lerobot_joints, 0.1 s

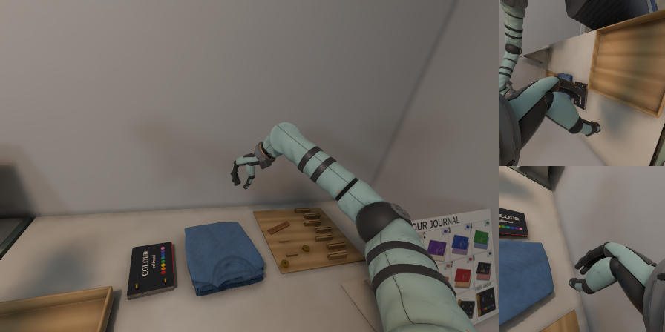R joints 65 78 -29 73 111 -84 15, 627 -449 211, 0 0 -100, 96 29 0, 19, tips 13 24 104, 18 55 106, 3 54 105. L joints 115 46 -93 55 -67 91 38, 649 101 233, 44 -11 -89, 67 70 24, 56, tips 12 -5 104, 18 -74 105, 4 -74 105. Torso joints 162. Base. Head -40 15. Camera 195 -62 547, 66 -62 -43, -63 -77 15
{"right_j1.pos": 64.6, "right_j2.pos": 77.8, "right_j3.pos": -28.6, "right_j4.pos": 72.9, "right_j5.pos": 111.4, "right_j6.pos": -83.9, "right_j7.pos": 14.8, "right_grip.pos": 23, "right_thumb_x.pos": 12.9, "right_thumb_y.pos": 23.5, "right_thumb_z.pos": 104.0, "right_index_x.pos": 18.3, "right_index_y.pos": 55.1, "right_index_z.pos": 105.5, "right_middle_x.pos": 3.1, "right_middle_y.pos": 54.4, "right_middle_z.pos": 105.2, "left_j1.pos": 115.2, "left_j2.pos": 45.7, "left_j3.pos": -93.4, "left_j4.pos": 55.5, "left_j5.pos": -66.9, "left_j6.pos": 90.9, "left_j7.pos": 37.6, "left_grip.pos": 70, "left_thumb_x.pos": 12.4, "left_thumb_y.pos": -4.8, "left_thumb_z.pos": 104.2, "left_index_x.pos": 18.1, "left_index_y.pos": -73.8, "left_index_z.pos": 105.4, "left_middle_x.pos": 3.5, "left_middle_y.pos": -73.7, "left_middle_z.pos": 105.4, "t1.pos": 162.3, "forward.pos": 0.0, "left.pos": 0.0, "turn_left.pos": 0.0, "pan.pos": -40.0, "tilt.pos": 15.0}

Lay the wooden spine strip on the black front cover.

{"right_j1.pos": 64.9, "right_j2.pos": 77.6, "right_j3.pos": -28.8, "right_j4.pos": 72.8, "right_j5.pos": 111.1, "right_j6.pos": -84.0, "right_j7.pos": 15.1, "right_grip.pos": 23, "right_thumb_x.pos": 13.4, "right_thumb_y.pos": 23.7, "right_thumb_z.pos": 104.4, "right_index_x.pos": 18.0, "right_index_y.pos": 55.3, "right_index_z.pos": 105.3, "right_middle_x.pos": 3.1, "right_middle_y.pos": 54.4, "right_middle_z.pos": 105.2, "left_j1.pos": 115.0, "left_j2.pos": 45.6, "left_j3.pos": -93.4, "left_j4.pos": 55.0, "left_j5.pos": -66.9, "left_j6.pos": 91.1, "left_j7.pos": 37.0, "left_grip.pos": 70, "left_thumb_x.pos": 12.4, "left_thumb_y.pos": -4.7, "left_thumb_z.pos": 104.1, "left_index_x.pos": 18.0, "left_index_y.pos": -74.0, "left_index_z.pos": 105.4, "left_middle_x.pos": 3.6, "left_middle_y.pos": -73.9, "left_middle_z.pos": 105.4, "t1.pos": 162.3, "forward.pos": 4.6, "left.pos": 9.3, "turn_left.pos": -2.1, "pan.pos": -40.0, "tilt.pos": 15.0}
